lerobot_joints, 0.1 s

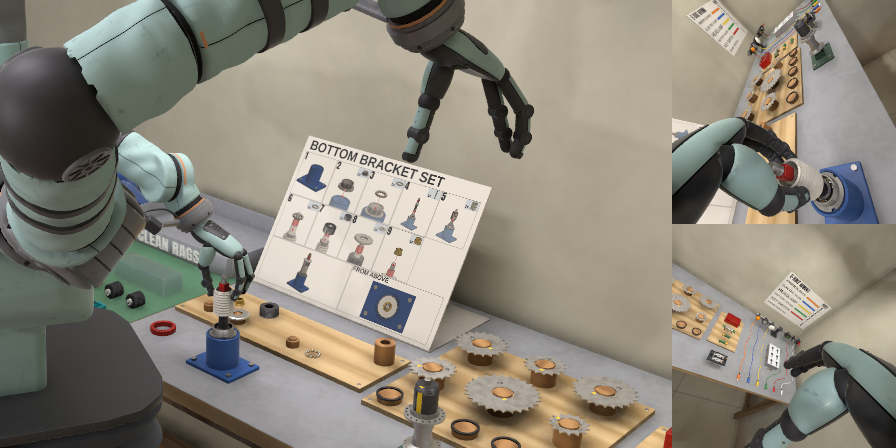R joints 49 131 -22 105 150 -87 38, 330 -430 588, 0 0 -100, 100 0 0, 81, tips 13 -10 103, 18 89 104, 3 90 105. L joints 20 84 -49 120 66 -34 28, 367 307 135, 1 -2 -100, -83 55 -1, 26, tips 13 -19 104, 20 -57 106, 5 -58 106. Torso joints 373. Base. Camera -165 -1240 858, 40 85 -35, 91 -41 5
{"right_j1.pos": 48.7, "right_j2.pos": 130.6, "right_j3.pos": -21.6, "right_j4.pos": 104.8, "right_j5.pos": 149.5, "right_j6.pos": -86.6, "right_j7.pos": 37.6, "right_grip.pos": 100, "right_thumb_x.pos": 12.6, "right_thumb_y.pos": -10.3, "right_thumb_z.pos": 103.3, "right_index_x.pos": 17.8, "right_index_y.pos": 89.0, "right_index_z.pos": 104.3, "right_middle_x.pos": 3.4, "right_middle_y.pos": 89.6, "right_middle_z.pos": 105.3, "left_j1.pos": 20.1, "left_j2.pos": 84.2, "left_j3.pos": -49.2, "left_j4.pos": 120.4, "left_j5.pos": 65.5, "left_j6.pos": -33.9, "left_j7.pos": 27.6, "left_grip.pos": 32, "left_thumb_x.pos": 12.7, "left_thumb_y.pos": -18.8, "left_thumb_z.pos": 104.3, "left_index_x.pos": 19.8, "left_index_y.pos": -57.2, "left_index_z.pos": 105.8, "left_middle_x.pos": 5.2, "left_middle_y.pos": -57.5, "left_middle_z.pos": 105.6, "t1.pos": 372.9, "forward.pos": 0.0, "left.pos": 0.0, "turn_left.pos": 0.0}

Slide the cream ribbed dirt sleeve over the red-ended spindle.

{"right_j1.pos": 48.7, "right_j2.pos": 130.6, "right_j3.pos": -21.6, "right_j4.pos": 104.8, "right_j5.pos": 149.5, "right_j6.pos": -86.6, "right_j7.pos": 37.6, "right_grip.pos": 100, "right_thumb_x.pos": 12.6, "right_thumb_y.pos": -10.3, "right_thumb_z.pos": 103.3, "right_index_x.pos": 17.8, "right_index_y.pos": 89.0, "right_index_z.pos": 104.3, "right_middle_x.pos": 3.4, "right_middle_y.pos": 89.6, "right_middle_z.pos": 105.3, "left_j1.pos": 19.0, "left_j2.pos": 82.1, "left_j3.pos": -49.6, "left_j4.pos": 118.6, "left_j5.pos": 63.2, "left_j6.pos": -33.3, "left_j7.pos": 27.2, "left_grip.pos": 14, "left_thumb_x.pos": 13.5, "left_thumb_y.pos": -29.6, "left_thumb_z.pos": 102.2, "left_index_x.pos": 19.1, "left_index_y.pos": -51.8, "left_index_z.pos": 104.4, "left_middle_x.pos": 5.3, "left_middle_y.pos": -51.8, "left_middle_z.pos": 103.6, "t1.pos": 372.9, "forward.pos": 0.0, "left.pos": 0.0, "turn_left.pos": 0.0}
